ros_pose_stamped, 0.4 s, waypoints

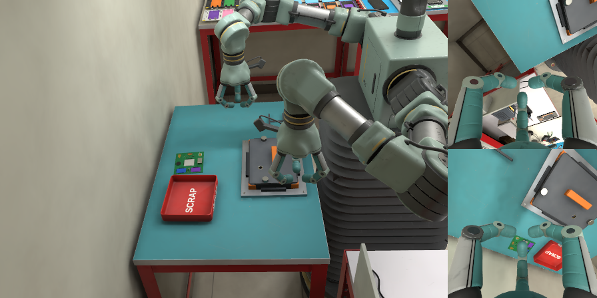R 488 -8 155, 0 0 -100, 0 100 0, 22, tips 0 -20 133, 16 9 132, -16 9 132. L 338 395 216, 0 0 -100, 0 -100 0, 22, tips 0 19 133, 17 -9 133, -16 -10 132. Base. Camera 403 1055 825, 10 -78 -62, -99 -6 -9
right_pose: {position: {x: 0.4881, y: -0.0080, z: 0.1546}, orientation: {x: 0.000, y: -1.000, z: 0.001, w: 0.001}}
right_gripper: {position: 0.0225}
right_thumb: {thumb_x: 0.0000, thumb_y: -0.0199, thumb_z: 0.1326}
right_index: {index_x: 0.0164, index_y: 0.0094, index_z: 0.1323}
right_middle: {middle_x: -0.0164, middle_y: 0.0094, middle_z: 0.1323}
left_pose: {position: {x: 0.3384, y: 0.3951, z: 0.2165}, orientation: {x: 1.000, y: 0.000, z: -0.001, w: 0.001}}
left_gripper: {position: 0.0223}
left_thumb: {thumb_x: 0.0000, thumb_y: 0.0194, thumb_z: 0.1325}
left_index: {index_x: 0.0167, index_y: -0.0094, index_z: 0.1327}
left_middle: {middle_x: -0.0163, middle_y: -0.0096, middle_z: 0.1323}
base: {forward: 0.0000, left: 0.0000, turn_left: 0.000}

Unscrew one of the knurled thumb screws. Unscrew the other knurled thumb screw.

right_pose: {position: {x: 0.4525, y: 0.0059, z: 0.1159}, orientation: {x: 0.000, y: -1.000, z: 0.001, w: 0.001}}
right_gripper: {position: 0.0227}
right_thumb: {thumb_x: 0.0000, thumb_y: -0.0198, thumb_z: 0.1327}
right_index: {index_x: 0.0167, index_y: 0.0095, index_z: 0.1324}
right_middle: {middle_x: -0.0167, middle_y: 0.0095, middle_z: 0.1324}
left_pose: {position: {x: 0.3546, y: 0.3575, z: 0.1876}, orientation: {x: 0.980, y: -0.200, z: -0.001, w: 0.002}}
left_thumb: {thumb_x: 0.0000, thumb_y: 0.0194, thumb_z: 0.1326}
left_index: {index_x: 0.0167, index_y: -0.0093, index_z: 0.1323}
left_middle: {middle_x: -0.0165, middle_y: -0.0094, middle_z: 0.1320}
base: {forward: 0.0001, left: 0.0001, turn_left: 0.000}
